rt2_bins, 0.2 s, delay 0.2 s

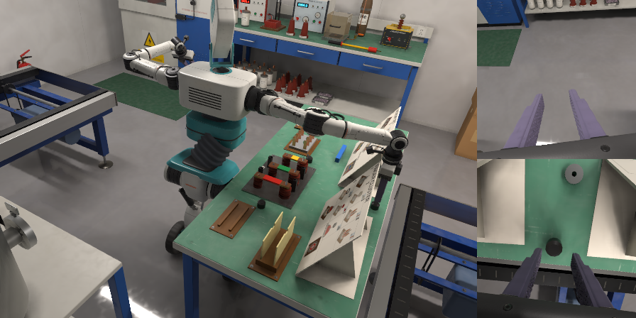R -3 -800 52, 1 -3 -100, 100 -4 1, 50. L 555 502 155, 68 12 -72, 17 -98 0, 44. Base. Camera -1275 -766 938, 75 36 -56, 47 -88 6

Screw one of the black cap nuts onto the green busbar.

0 128 128 128 129 129 127 155 128 128 128 128 128 128 168 128 128 128
